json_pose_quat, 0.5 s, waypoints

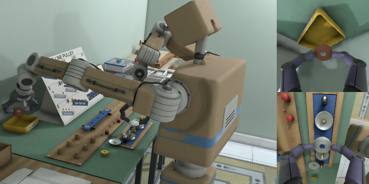R 278 -7 48, 0 0 -100, -98 -19 0, 41, tips 0 -31 131, 0 27 130. L 690 251 68, 48 -25 -84, 47 88 0, 41, tips 0 31 130, 0 -27 131. Base. Camera -325 1147 635, 44 -84 -32, -87 -49 9
{"right": {"position": [0.278, -0.007, 0.048], "rotation": [0.002, -0.770, 0.638, 0.000], "gripper": 0.041, "thumb": [0.000, -0.031, 0.131], "index": [0.000, 0.027, 0.130]}, "left": {"position": [0.690, 0.251, 0.068], "rotation": [0.276, 0.231, 0.931, -0.067], "gripper": 0.041, "thumb": [0.000, 0.031, 0.130], "index": [0.000, -0.027, 0.131]}, "base": [0.000, 0.000, 0.000]}

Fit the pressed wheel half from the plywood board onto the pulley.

{"right": {"position": [0.277, -0.007, 0.035], "rotation": [0.001, -0.767, 0.641, 0.000], "gripper": 0.026, "thumb": [0.000, -0.024, 0.128], "index": [0.000, 0.017, 0.126]}, "left": {"position": [0.689, 0.247, 0.054], "rotation": [0.242, 0.173, 0.953, -0.047], "gripper": 0.027, "thumb": [0.000, 0.025, 0.128], "index": [0.000, -0.018, 0.127]}}
